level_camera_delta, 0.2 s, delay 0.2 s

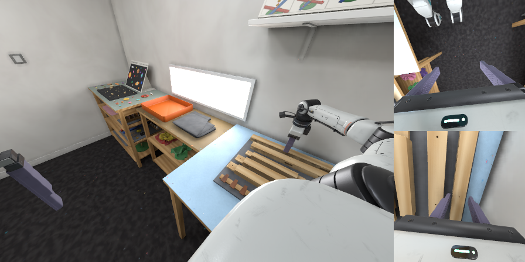R 511 492 551, 12 98 13, 65 -17 74, 56. L -331 266 84, 0 100 0, -71 0 -71, 128. Base. Head -45 35. Camera 1354, 0 57 82, 100 0 0

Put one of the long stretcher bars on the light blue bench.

R503524503500500500500 L500500500 B500500500 E500500
